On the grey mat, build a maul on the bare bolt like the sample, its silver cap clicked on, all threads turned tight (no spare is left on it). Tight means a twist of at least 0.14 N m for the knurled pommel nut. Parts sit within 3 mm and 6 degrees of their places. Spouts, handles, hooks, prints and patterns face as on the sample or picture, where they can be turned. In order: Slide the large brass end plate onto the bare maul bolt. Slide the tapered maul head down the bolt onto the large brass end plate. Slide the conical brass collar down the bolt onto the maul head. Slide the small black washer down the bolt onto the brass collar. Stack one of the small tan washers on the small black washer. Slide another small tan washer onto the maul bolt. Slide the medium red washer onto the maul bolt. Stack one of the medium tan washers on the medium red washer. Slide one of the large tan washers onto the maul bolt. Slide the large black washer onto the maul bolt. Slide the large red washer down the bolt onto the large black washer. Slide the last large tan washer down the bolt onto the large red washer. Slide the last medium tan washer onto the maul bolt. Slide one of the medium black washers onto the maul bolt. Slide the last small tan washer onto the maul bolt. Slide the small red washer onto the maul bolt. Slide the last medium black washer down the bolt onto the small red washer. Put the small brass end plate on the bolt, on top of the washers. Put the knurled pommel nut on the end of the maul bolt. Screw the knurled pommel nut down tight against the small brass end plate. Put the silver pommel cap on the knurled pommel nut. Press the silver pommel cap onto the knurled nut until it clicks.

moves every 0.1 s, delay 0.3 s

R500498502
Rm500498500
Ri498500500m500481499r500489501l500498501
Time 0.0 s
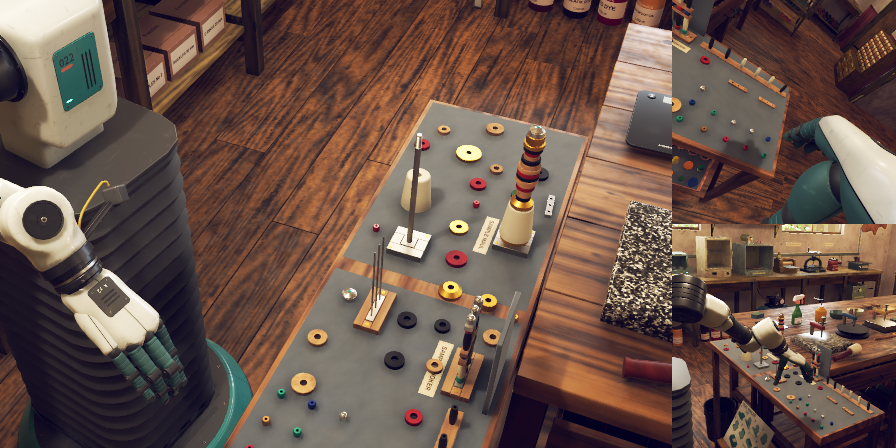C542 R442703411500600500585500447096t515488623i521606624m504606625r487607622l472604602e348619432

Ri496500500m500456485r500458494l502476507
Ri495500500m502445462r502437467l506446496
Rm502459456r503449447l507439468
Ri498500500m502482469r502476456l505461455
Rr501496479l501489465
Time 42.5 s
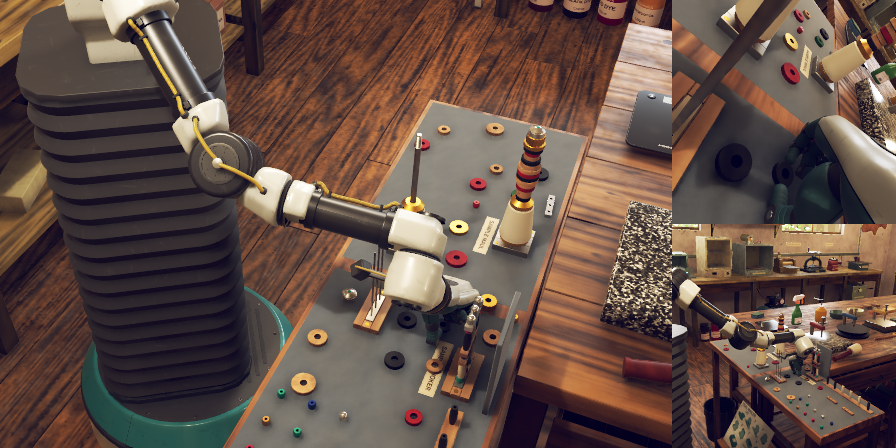C542 R547756470515598491552500585012t518527607i517566607m507543574r490540566l478539560e462685487

R498489501
R499475503t500503499i500496499m500500497r500500497l501500497
R498461508500499500500t500501500i500497500m500500497r500500497l500500498
R498451517500497501500i500498500m500500497r500500497l500500498
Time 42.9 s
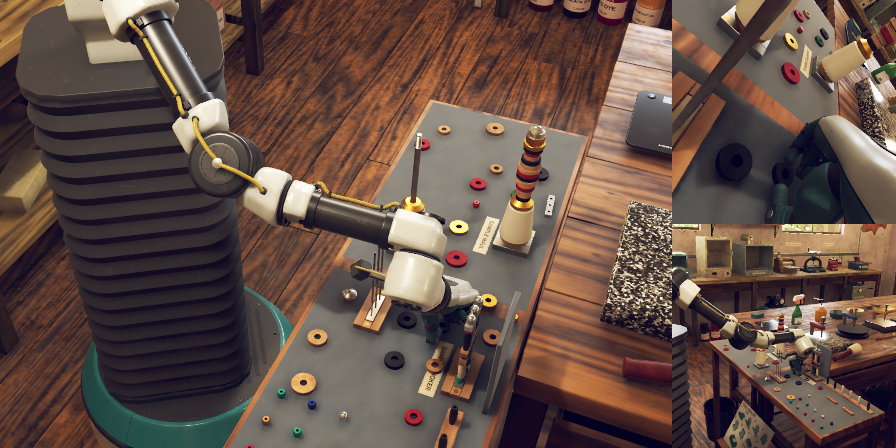C542 R546756470515598491552500585012t517528606i518565607m507544574r490540565l479539559e462685487

R498446527501496501500m500500497r500501498l500501498
R497446534501495502500
R497447538500495502500i501497499
R496448540500495501500t500503499i501496499
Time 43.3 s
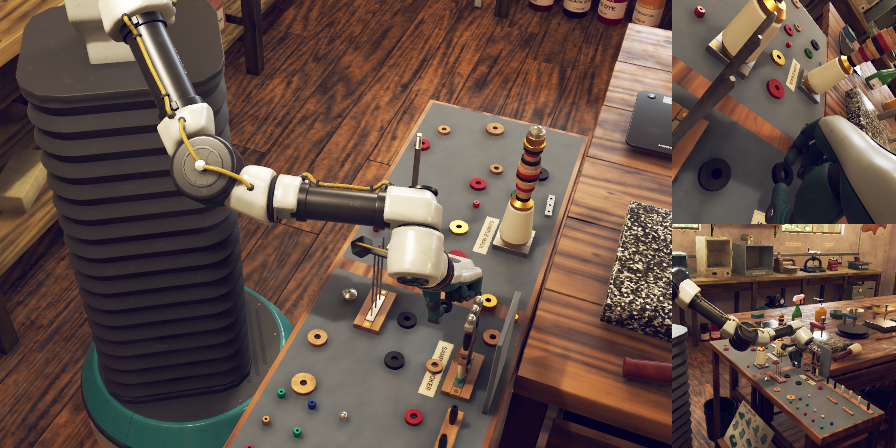C542 R546746472515598491551501586011t518528606i518565607m507544569r490540561l479539556e455682481

R495450541501495500500i501495499m500501499r499501499l500500499
R494450541501495500500t500504499m500501498r499501498
R493451541500496500500i500495498l500501498
R492452541500496499500m500500498r500501498
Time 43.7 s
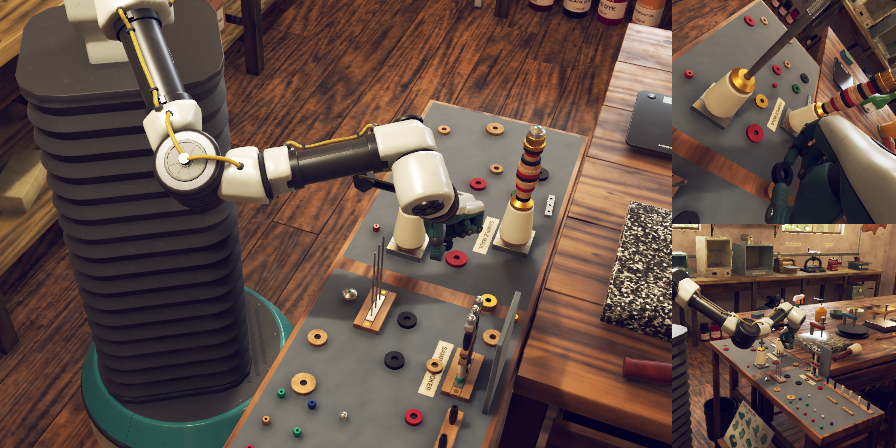C542 R546725485513599491545502589011t518529606i518565608m507544567r491541560l479540554e452677475

R491456538500497499500t500503498i500496498m500500499r500501499
R492463532501498499500i501496498
R493473524501498499500t501504498
R495484514t500503499i501495498
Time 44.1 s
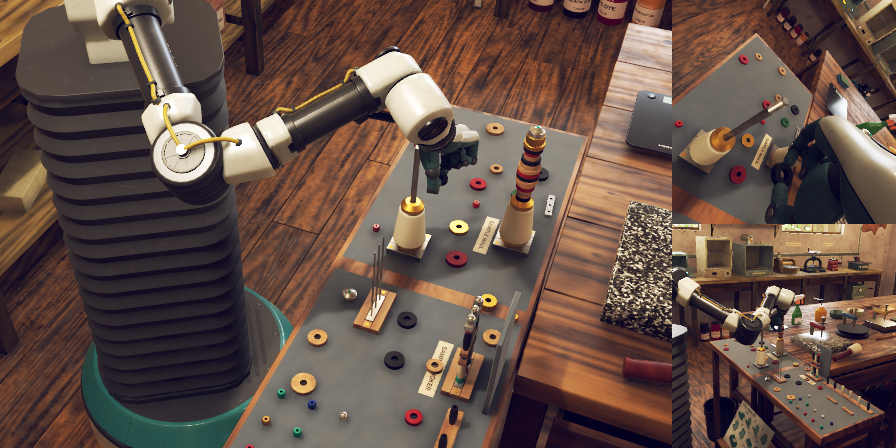C542 R543703504514599492539501592011t518528607i518564608m507545565r490542558l478541552e453672472

hold
hold
hold
hold
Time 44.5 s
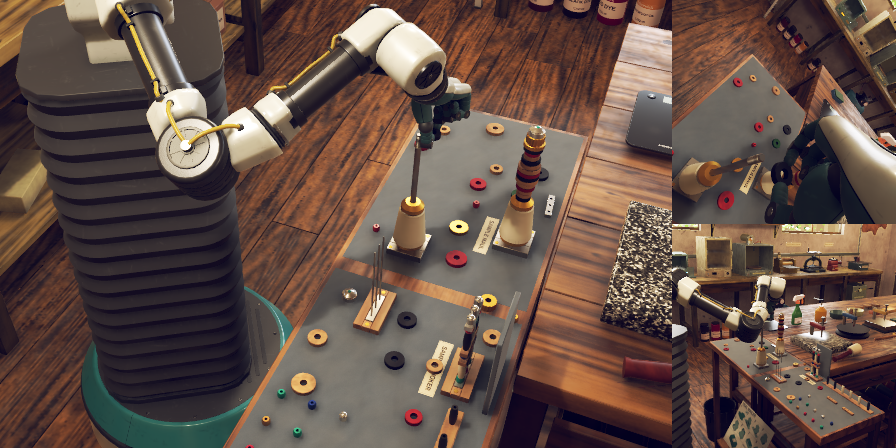C542 R540692513516598493537501593010t518529606i518564608m507545564r490542558l478541552e455671473

hold
R500499502
hold
hold
hold
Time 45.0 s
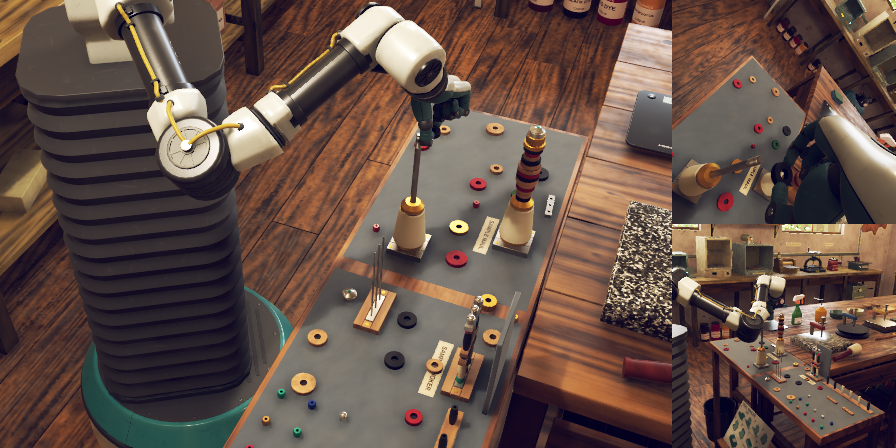C542 R540691514516598494537500593010t518529607i518564608m507545564r490542558l478541552e455671473

R494499506
R488499511
R487501511
R490503509
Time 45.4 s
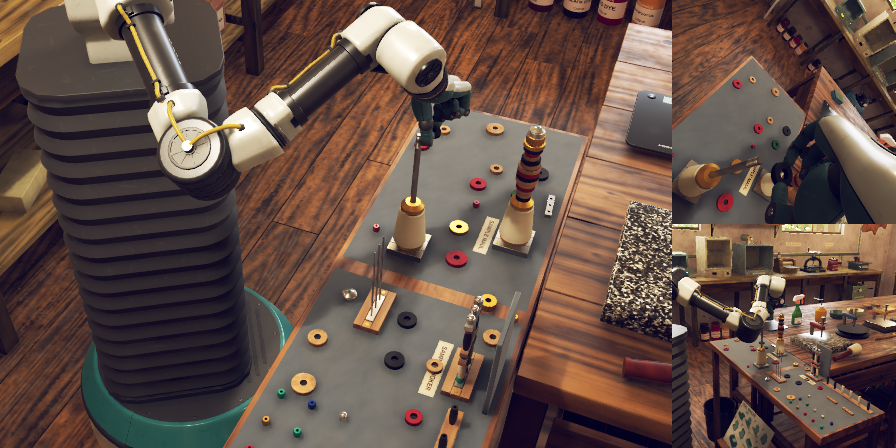C542 R540691514516598494537500593010t518529607i518564608m507545564r490542558l478541552e455671473

R495505505
R499506502
R500507501
R501509501501500501500
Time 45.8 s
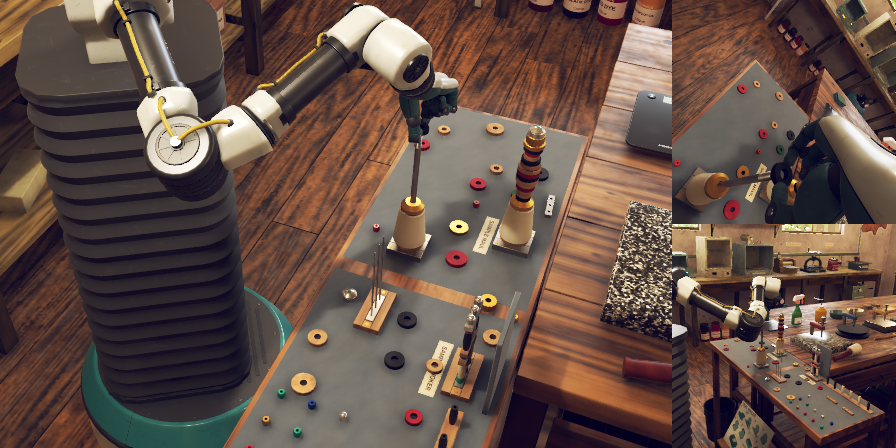C542 R536692517516598493536500593010t518529607i518564608m507545564r490542558l478541552e451668470

R501511501502500506500
R501515501505500513500
R502521501508500521500
R502527500510500527500
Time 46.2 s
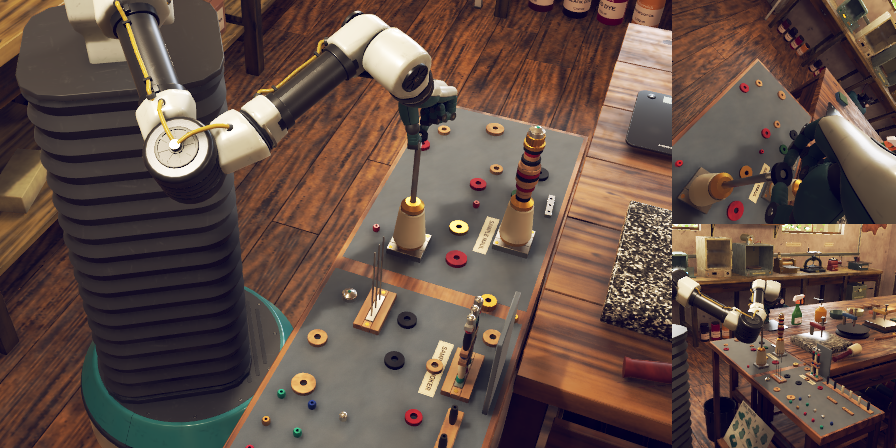C542 R536696517515599494537500593010t518529607i518564608m507545564r490542558l478541552e451670470

R502534501510500526500
R501540502508500521500r500500499
R499545501504500512500m500500499
R498546501
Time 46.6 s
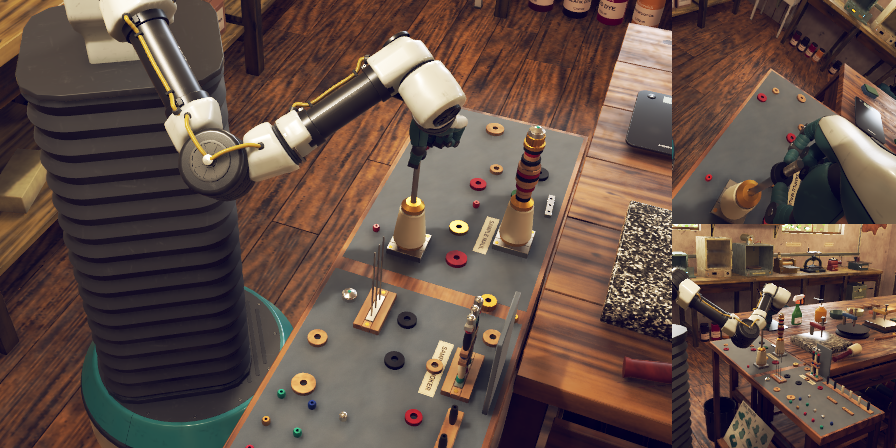C542 R535706517484599506537500593010t518529607i518564608m507545564r490542558l478541552e460681482

R498538501
R498526501t500502499i500497498
R500511501t500501500i500499500
R500502500t500499500i500501500
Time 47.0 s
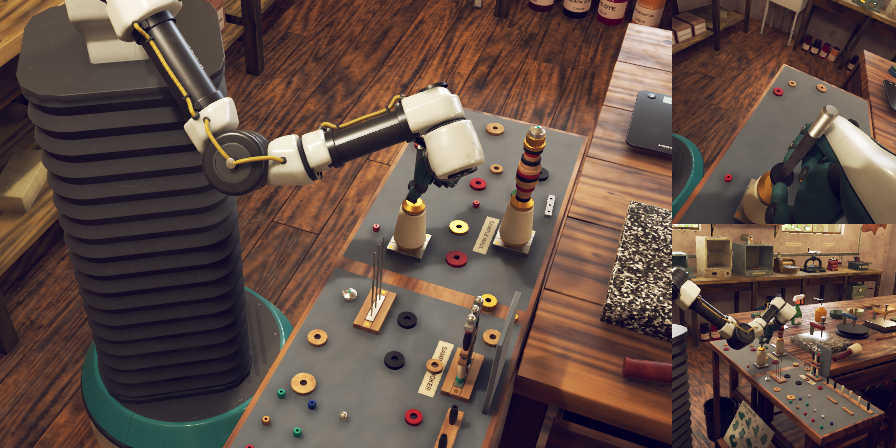C542 R535722518470594512537500593011t518529607i518564608m507545564r490542557l478541552e465688494

R500498501500500500500t500496501i500503500
Rt499494502i500505500
Rt499496501
Rt499499499m500499504r500500502l500499502
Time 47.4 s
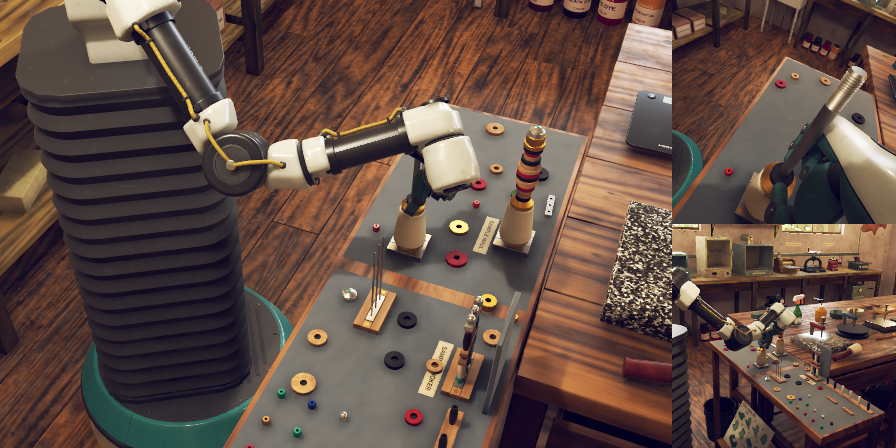C542 R535729518470595512537500593012t518528607i518565608m507545564r490542557l478541552e465691496

Rm500500506r500499504l500498503
Rm500500506r500499503l501498503
Rm500500506r500497504l501498503
R498498500m500499505r500498504l501499503
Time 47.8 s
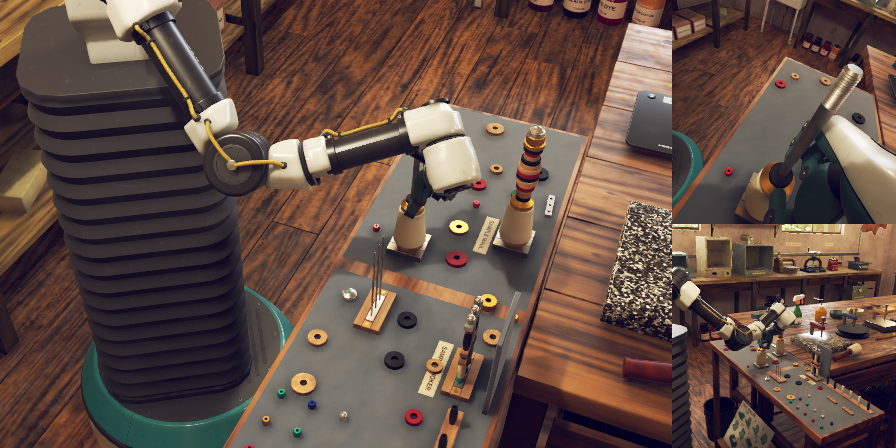C542 R535729518470595512537500593018t517523608i518569608m507544564r490542557l478541552e465691496

Rl500500502
R498498500r500500502l500500502
Rr500501502
Rl500500502
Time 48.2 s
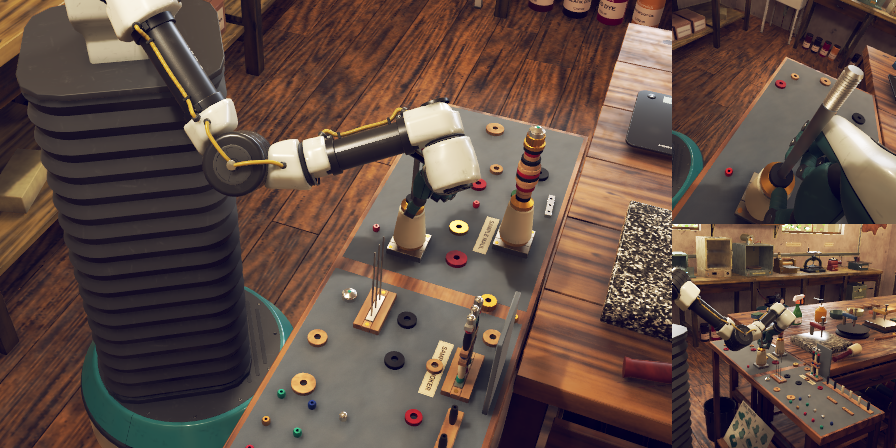C542 R535729518470595512537500593018t517524607i518570608m507544572r490539563l479538557e465691496

hold
R503497499t499498500i499502500
R510495496
R521492499t500498500
R531491506499501500500
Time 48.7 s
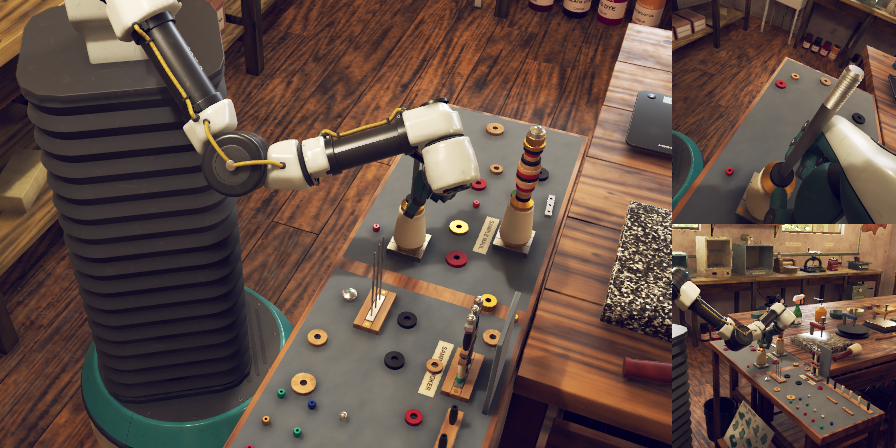C542 R535729518470595512537500593017t517524607i517570608m507543574r490540566l478539559e464691496

R533491523499502501500
R528494544498503501500
R520498559497504501500
R514501564498505501500
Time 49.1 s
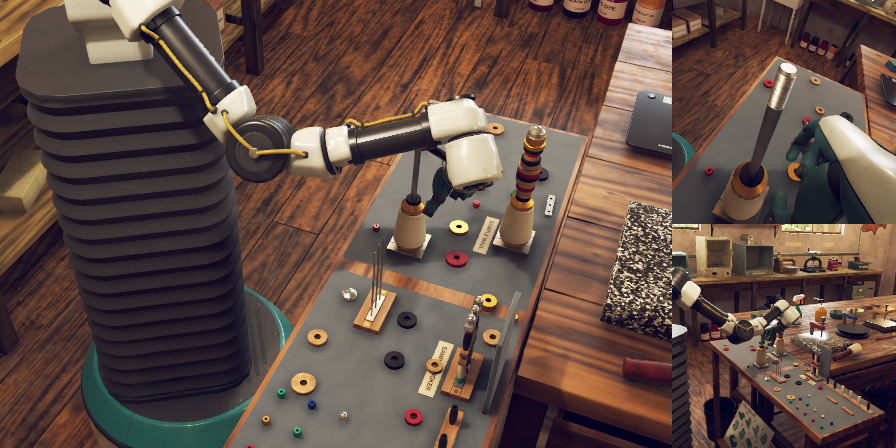C542 R545727518470595512538500593020t517522607i517571608m507543574r490540566l478539560e473688502

R510503564499506500500
R508506563499506499500
R506509564500507499500
R504510564500507499500
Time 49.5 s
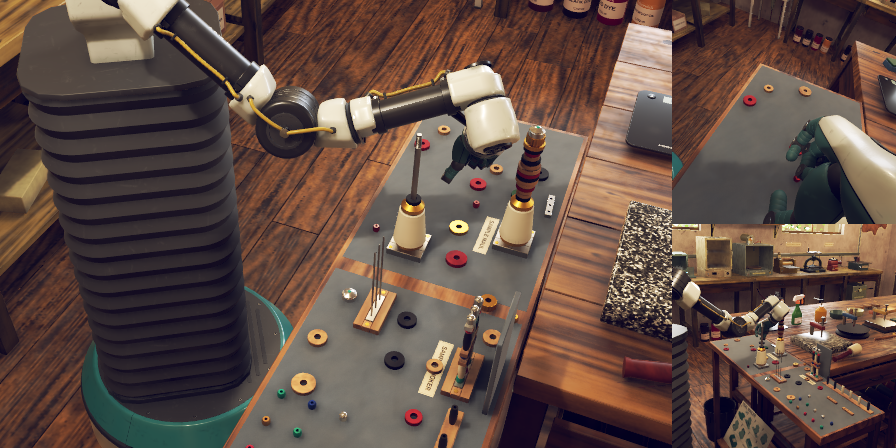C542 R553727541468594512543503590020t517522607i517571608m507543574r490540566l478539560e482688519

R502511563501508499500
R501512563501508499500
R500515563501508499500
R500516563501508498500
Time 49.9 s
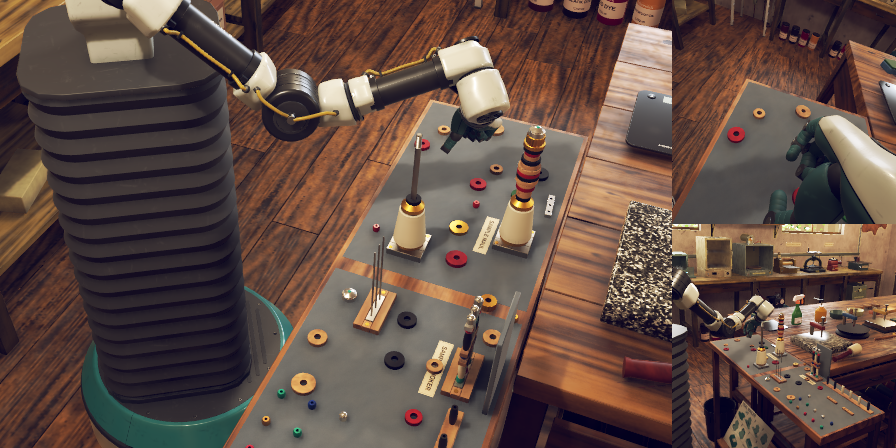C542 R556731567470594514551503586020t517522607i517571608m507543574r490540566l478539560e482692537

R500519559501508498500
R499524552501508498500
R499525538500506499500
R498523519500503499500
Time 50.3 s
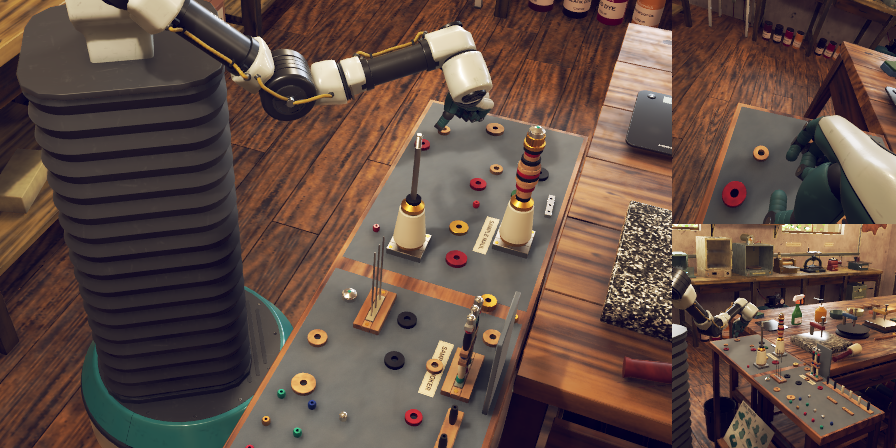C542 R557738592473594519561501579020t517522607i517571608m507543574r490540566l478539560e479694553

R499516506
hold
hold
R499498501
